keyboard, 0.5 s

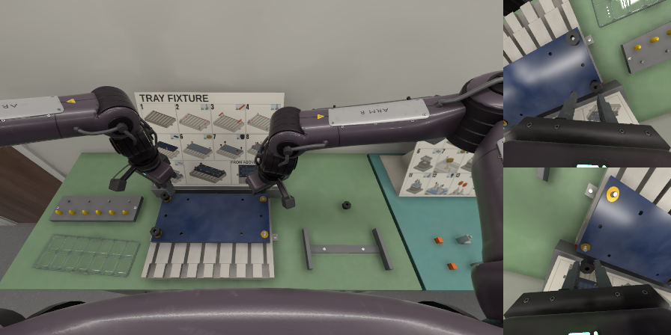R 34 548 317, -11 97 21, -87 1 -49, 27. L -257 535 310, 0 100 -1, -87 1 50, 38. Base. Head 0 54. Camera 671, 0 81 58, 100 0 0

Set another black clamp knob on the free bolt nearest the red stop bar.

R> d7 f24 s8 x27
